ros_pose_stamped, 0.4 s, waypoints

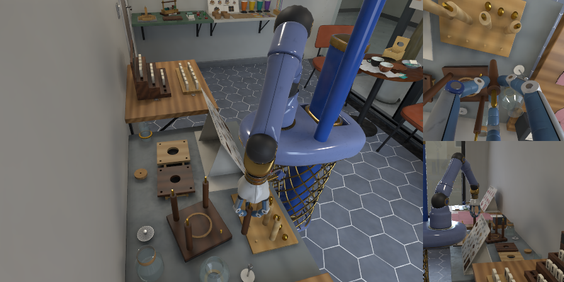R 314 393 187, 0 0 -100, 26 97 0, 16, tips 0 -16 146, 14 8 146, -14 8 146. Base. Camera 522 784 815, -17 -75 -64, -98 20 2
pose: {position: {x: 0.3140, y: 0.3925, z: 0.1867}, orientation: {x: 0.129, y: 0.992, z: 0.000, w: 0.001}}
gripper: {position: 0.0161}
thumb: {thumb_x: 0.0000, thumb_y: -0.0157, thumb_z: 0.1456}
index: {index_x: 0.0143, index_y: 0.0079, index_z: 0.1459}
middle: {middle_x: -0.0141, middle_y: 0.0079, middle_z: 0.1458}
base: {forward: 0.0000, left: 0.0000, turn_left: 0.000}

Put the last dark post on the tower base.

pose: {position: {x: 0.3335, y: 0.3840, z: 0.1897}, orientation: {x: -0.233, y: 0.973, z: 0.000, w: 0.000}}
gripper: {position: 0.0017}
thumb: {thumb_x: 0.0000, thumb_y: -0.0020, thumb_z: 0.1386}
index: {index_x: -0.0038, index_y: -0.0024, index_z: 0.1348}
middle: {middle_x: 0.0039, middle_y: -0.0023, middle_z: 0.1347}
